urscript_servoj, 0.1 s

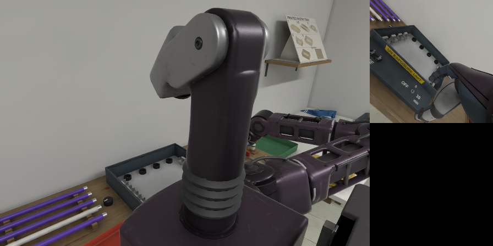R joints 71 123 -75 128 92 -46 9, 295 -429 167, 1 0 -100, 100 -1 1, 65, tips 13 0 104, 20 75 105, 5 79 105, -9 34 56, -18 33 50. Torso joints 658. Base. Camera -77 179 591, 63 -68 -38, -72 -69 4
servoj([1.2402, 2.1397, -1.3054, 2.2275, 1.6028, -0.8045, 0.1572])
rq_move(50)
set_thumb([0.013, 0.000, 0.104])
set_index([0.020, 0.075, 0.105])
set_middle([0.005, 0.079, 0.105])
set_ring([-0.009, 0.034, 0.056])
set_little([-0.018, 0.033, 0.050])
set_torso([0.658])
set_base([0.000, 0.000, 0.0000])

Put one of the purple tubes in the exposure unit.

servoj([1.1864, 1.9649, -1.2464, 2.2189, 1.4162, -0.8252, 0.4098])
rq_move(116)
set_thumb([0.013, 0.012, 0.104])
set_index([0.020, 0.064, 0.105])
set_middle([0.005, 0.067, 0.105])
set_base([0.000, 0.000, 0.0001])
